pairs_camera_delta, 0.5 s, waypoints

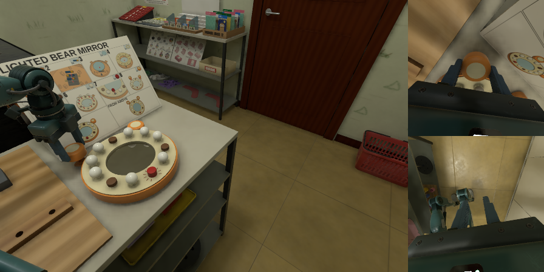R 386 166 257, 0 78 63, 93 22 -28, 30. L -378 39 572, 2 77 63, 14 -63 76, 56. Base. Head 17 39. Camera 448, 0 -78 -63

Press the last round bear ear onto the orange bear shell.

R: position x=+0 y=+0 z=+0 | L: position x=+0 y=+10 z=+9 rotation rx=+0.0 ry=+0.0 rz=+0.1 grip=-10 | base forward=+0 left=+0 turn_left=+0.0 | head pan=-0.9 tilt=+0.0
